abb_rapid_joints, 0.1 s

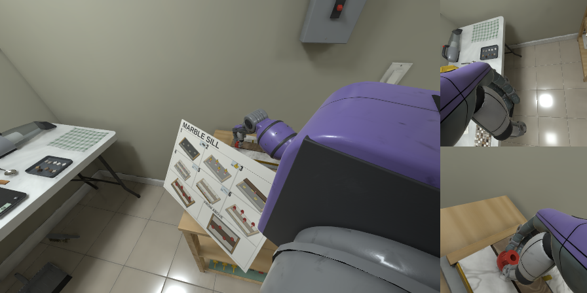R joints 20 46 20 89 32 -67 20, 439 -565 57, 0 0 -100, 83 -56 0, 17, tips 14 30 124, 24 63 125, 6 62 125, -10 41 58. L joints 137 20 -60 21 68 -116 -28, 559 292 503, -37 21 -91, -79 44 42, 30, tips 15 -24 125, 23 -69 125, 6 -69 125, -10 -40 66. Torso joints 472. Base. Head -49 41. Camera 122 -63 549, 50 -56 -66, -75 -66 0
T_ROB_R: MoveAbsJ [19.6,46.4,19.8,88.7,32.2,-67.0,20.5], vmax, fine, tool0;
T_ROB_R: g_MoveTo 17.2;
T_ROB_R: Set_thumb [14.5,30.2,124.0];
T_ROB_R: Set_index [23.9,62.7,125.2];
T_ROB_R: Set_middle [6.3,62.1,124.7];
T_ROB_R: Set_ring [-9.9,40.9,58.4];
T_ROB_L: MoveAbsJ [136.8,20.4,-60.4,21.4,68.0,-115.7,-27.5], vmax, fine, tool0;
T_ROB_L: g_MoveTo 29.8;
T_ROB_L: Set_thumb [15.2,-24.4,124.6];
T_ROB_L: Set_index [23.4,-69.1,124.9];
T_ROB_L: Set_middle [5.9,-69.2,125.2];
T_ROB_L: Set_ring [-10.1,-40.2,65.8];
Set_torso [472.0];
Set_base [0.0,0.0,0.0];
Set_head [-48.6,41.3];

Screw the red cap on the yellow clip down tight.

T_ROB_R: MoveAbsJ [19.1,47.1,20.1,88.4,34.7,-66.2,17.7], vmax, fine, tool0;
T_ROB_R: g_MoveTo 14.8;
T_ROB_R: Set_thumb [14.5,30.2,124.9];
T_ROB_R: Set_index [23.9,62.7,126.2];
T_ROB_R: Set_middle [6.3,62.2,125.7];
T_ROB_R: Set_ring [-9.9,40.9,59.4];
T_ROB_L: MoveAbsJ [136.8,20.4,-60.4,21.5,68.1,-115.7,-27.5], vmax, fine, tool0;
T_ROB_L: g_MoveTo 29.7;
T_ROB_L: Set_thumb [15.4,-24.1,124.7];
T_ROB_L: Set_middle [5.9,-69.4,125.8];
T_ROB_L: Set_ring [-10.1,-40.2,65.9];
Set_head [-48.4,41.3];
